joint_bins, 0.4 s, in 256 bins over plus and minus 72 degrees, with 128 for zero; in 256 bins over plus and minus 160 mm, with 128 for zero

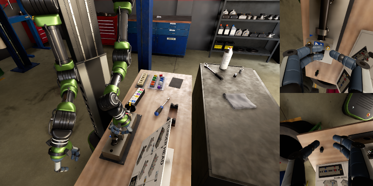R joints 24 -3 99 -27 -66 -135, 442 -432 942, 0 1 -100, -43 90 1, 35, tips 0 -27 146, 12 25 147, -12 25 147. L joints -48 25 61 -30 -83 -94, 459 -161 927, -15 -10 -98, 81 56 -18, 13, tips 0 16 129, 12 -16 131, -12 -14 130. Torso joints 804. Base. Camera 907 -402 1599, -59 52 -62, 68 73 -2

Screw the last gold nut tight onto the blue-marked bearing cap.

128 128 128 128 128 128 70 128 128 128 128 128 128 128 128 128 130 136 115 144 99 198 27 128 128 128 128 128 128 128 128 128 128 128 128 128
